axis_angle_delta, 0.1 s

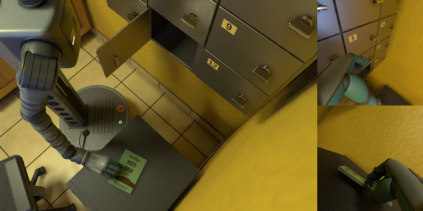R 204 -368 28, 66 -27 -70, 65 -25 71, 10, tips 15 31 125, 21 55 125, 4 57 126, -12 54 121, -28 53 109. L 228 -97 843, 14 -62 -77, -97 -23 0, 96, tips 15 12 123, 21 -106 124, 4 -107 125, -13 -107 122, -28 -104 102. Camera 353 -515 1139, 3 36 -93, 100 -4 2

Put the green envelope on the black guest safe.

right position: -0.4 0.2 -0.2; rotation: 0.39 0.92 0.00 6.1; gripper: 1.1; thumb: 0.0 0.1 -0.1; index: 0.0 0.2 0.0; middle: 0.0 0.2 0.0; ring: 0.0 0.2 0.0; little: 0.0 0.2 0.0
left position: 0.0 0.0 0.0
